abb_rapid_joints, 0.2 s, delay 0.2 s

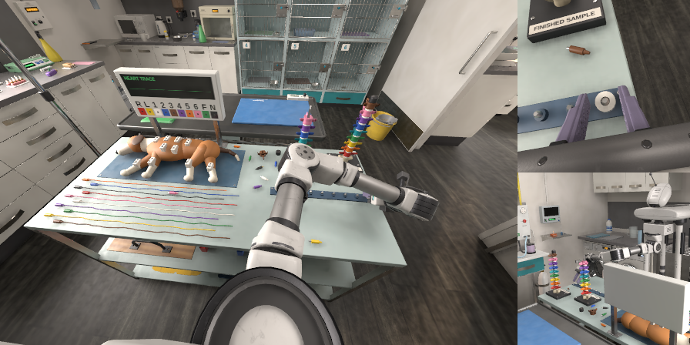R joints 5 90 105 97 135 89 -109, 714 -409 35, 70 1 -71, 1 -100 0, 38. Torso joints 635. Base. Camera 250 8 607, 69 7 -72, 10 -100 0
MoveAbsJ [4.8,90.1,104.8,97.2,135.1,88.5,-109.4], vmax, fine, tool0;
g_MoveTo 37.5;
Set_torso [634.9];
Set_base [0.0,0.0,0.0];

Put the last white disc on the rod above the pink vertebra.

MoveAbsJ [4.9,89.6,105.3,96.7,135.6,88.0,-109.4], vmax, fine, tool0;
g_MoveTo 3.0;
Set_base [0.2,-0.2,0.0];
